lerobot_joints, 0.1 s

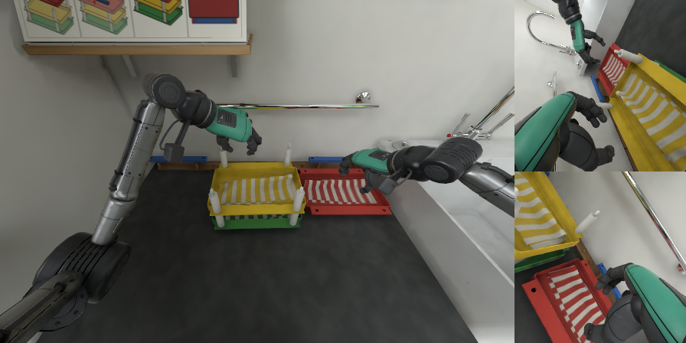R joints 23 68 -13 124 53 -61 12, 513 -277 150, 19 -11 -98, 89 43 13, 54, tips 15 12 124, 24 82 126, 6 82 125, -10 40 66, -22 39 59. L joints 53 16 -23 109 54 -93 -53, 546 47 238, 49 -1 -87, 0 100 -1, 36, tips 15 -21 124, 24 -72 125, 6 -72 125, -10 -40 66, -21 -39 60. Torso joints 199. Base. Head 0 33. Camera 167 0 511, 73 0 -69, 0 -100 0
{"right_j1.pos": 23.4, "right_j2.pos": 68.0, "right_j3.pos": -13.3, "right_j4.pos": 124.5, "right_j5.pos": 53.4, "right_j6.pos": -60.9, "right_j7.pos": 12.2, "right_grip.pos": 57, "right_thumb_x.pos": 14.6, "right_thumb_y.pos": 12.4, "right_thumb_z.pos": 124.3, "right_index_x.pos": 23.6, "right_index_y.pos": 81.5, "right_index_z.pos": 125.5, "right_middle_x.pos": 6.2, "right_middle_y.pos": 81.8, "right_middle_z.pos": 125.3, "right_ring_x.pos": -9.8, "right_ring_y.pos": 40.3, "right_ring_z.pos": 65.5, "right_little_x.pos": -21.6, "right_little_y.pos": 39.4, "right_little_z.pos": 59.1, "left_j1.pos": 53.3, "left_j2.pos": 16.4, "left_j3.pos": -22.6, "left_j4.pos": 108.6, "left_j5.pos": 54.5, "left_j6.pos": -93.2, "left_j7.pos": -53.4, "left_grip.pos": 38, "left_thumb_x.pos": 15.1, "left_thumb_y.pos": -21.2, "left_thumb_z.pos": 124.4, "left_index_x.pos": 24.1, "left_index_y.pos": -72.3, "left_index_z.pos": 125.4, "left_middle_x.pos": 6.5, "left_middle_y.pos": -72.3, "left_middle_z.pos": 125.1, "left_ring_x.pos": -9.8, "left_ring_y.pos": -40.1, "left_ring_z.pos": 66.2, "left_little_x.pos": -21.1, "left_little_y.pos": -38.8, "left_little_z.pos": 59.8, "t1.pos": 199.4, "forward.pos": 0.0, "left.pos": 0.0, "turn_left.pos": 0.0, "pan.pos": 0.1, "tilt.pos": 32.9}

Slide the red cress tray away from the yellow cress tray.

{"right_j1.pos": 20.1, "right_j2.pos": 68.3, "right_j3.pos": -12.1, "right_j4.pos": 124.5, "right_j5.pos": 50.8, "right_j6.pos": -61.4, "right_j7.pos": 18.3, "right_grip.pos": 57, "right_thumb_x.pos": 14.7, "right_thumb_y.pos": 12.9, "right_thumb_z.pos": 124.3, "right_index_x.pos": 23.5, "right_index_y.pos": 80.9, "right_index_z.pos": 125.5, "right_middle_x.pos": 6.1, "right_middle_y.pos": 81.1, "right_middle_z.pos": 125.3, "right_ring_x.pos": -9.9, "right_ring_y.pos": 40.3, "right_ring_z.pos": 65.7, "right_little_x.pos": -21.4, "right_little_y.pos": 39.4, "right_little_z.pos": 59.2, "left_j1.pos": 53.8, "left_j2.pos": 15.7, "left_j3.pos": -23.3, "left_j4.pos": 108.5, "left_j5.pos": 54.2, "left_j6.pos": -93.6, "left_j7.pos": -52.3, "left_grip.pos": 38, "left_thumb_x.pos": 15.3, "left_thumb_y.pos": -21.2, "left_thumb_z.pos": 124.4, "left_index_x.pos": 24.1, "left_index_y.pos": -71.7, "left_index_z.pos": 125.3, "left_middle_x.pos": 6.4, "left_middle_y.pos": -71.8, "left_middle_z.pos": 125.0, "left_ring_x.pos": -9.9, "left_ring_y.pos": -40.2, "left_ring_z.pos": 65.6, "left_little_x.pos": -20.9, "left_little_y.pos": -38.7, "left_little_z.pos": 59.9, "t1.pos": 199.4, "forward.pos": 0.2, "left.pos": 0.0, "turn_left.pos": 0.0, "pan.pos": 0.1, "tilt.pos": 32.9}
